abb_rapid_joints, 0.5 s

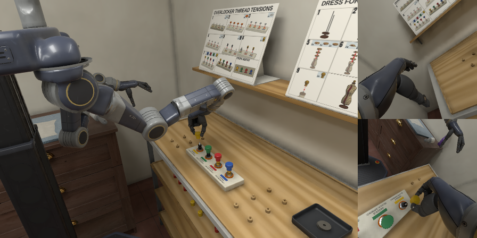R joints -22 54 28 49 14 -113 -107, 522 -25 114, 0 0 -100, -47 88 0, 12, tips 15 28 124, 15 65 125, 7 45 62, -10 42 56, -22 42 51. L joints 22 -7 30 127 52 -72 -43, 399 351 201, 50 -1 -87, -87 0 -50, 96, tips 15 12 123, 21 -106 124, 4 -106 125, -13 -107 122, -28 -104 102. Torso joints 587. Base. Camera 93 -819 589, 36 84 -41, 90 -43 -8
T_ROB_R: MoveAbsJ [-21.6,53.9,27.6,49.2,13.6,-113.1,-106.8], vmax, fine, tool0;
T_ROB_R: g_MoveTo 12.4;
T_ROB_R: Set_thumb [15.2,27.5,124.1];
T_ROB_R: Set_index [15.0,64.5,125.3];
T_ROB_R: Set_middle [6.6,45.3,62.5];
T_ROB_R: Set_ring [-10.0,42.5,56.0];
T_ROB_R: Set_little [-22.0,41.6,50.7];
T_ROB_L: MoveAbsJ [22.0,-7.0,29.7,127.3,51.7,-72.2,-43.2], vmax, fine, tool0;
T_ROB_L: g_MoveTo 96.0;
T_ROB_L: Set_thumb [15.0,12.0,123.1];
T_ROB_L: Set_index [21.1,-105.7,124.2];
T_ROB_L: Set_middle [4.0,-106.2,125.3];
T_ROB_L: Set_ring [-12.5,-106.9,121.6];
T_ROB_L: Set_little [-28.2,-104.4,102.2];
Set_torso [587.5];
Set_base [0.0,0.0,0.0];

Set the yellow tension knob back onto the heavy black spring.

T_ROB_R: MoveAbsJ [-19.0,55.7,24.6,44.4,13.1,-115.4,-114.2], vmax, fine, tool0;
T_ROB_R: g_MoveTo 0.0;
T_ROB_R: Set_thumb [16.3,43.6,119.4];
T_ROB_R: Set_index [17.9,47.1,119.5];
T_ROB_R: Set_middle [6.6,44.8,63.2];
T_ROB_R: Set_ring [-10.5,42.0,56.6];
T_ROB_R: Set_little [-21.4,41.6,51.5];
